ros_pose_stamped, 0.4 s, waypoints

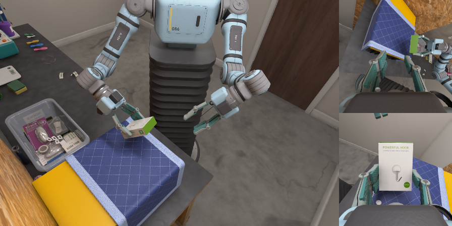R 496 -195 295, 47 70 -54, 88 -43 20, 74. L 524 11 359, 11 -73 -67, -39 -66 64, 45. Camera 995 -114 902, -68 6 -73, 2 100 6
right_pose: {position: {x: 0.4961, y: -0.1953, z: 0.2946}, orientation: {x: -0.720, y: -0.503, z: -0.445, w: 0.174}}
right_gripper: {position: 0.0737}
left_pose: {position: {x: 0.5236, y: 0.0111, z: 0.3592}, orientation: {x: 0.900, y: -0.162, z: 0.132, w: 0.381}}
left_gripper: {position: 0.0454}

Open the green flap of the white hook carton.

right_pose: {position: {x: 0.4962, y: -0.1467, z: 0.2941}, orientation: {x: -0.620, y: -0.584, z: -0.494, w: 0.175}}
right_gripper: {position: 0.0693}
left_pose: {position: {x: 0.4938, y: -0.0162, z: 0.3620}, orientation: {x: 0.870, y: -0.186, z: 0.134, w: 0.437}}
